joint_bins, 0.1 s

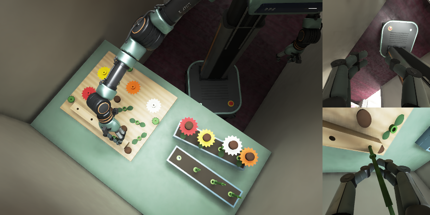R joints 16 50 43 78 -58 -123, 498 -636 119, 48 15 -87, 16 95 26, 1, tips 0 -11 145, 12 9 147, -12 6 146. L joints -59 3 114 0 -55 93, 55 254 -12, 0 3 -100, 1 -100 -3, 39, tips 0 29 145, 12 -28 147, -12 -28 147. Torso joints 907. Base. Camera 628 -448 1168, -25 1 -97, 2 100 1

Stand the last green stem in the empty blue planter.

122 134 140 131 126 137 0 128 128 128 128 128 128 128 128 128 128 128 128 128 128 128 80 128 128 128 128 128 128 128 128 128 128 128 128 128
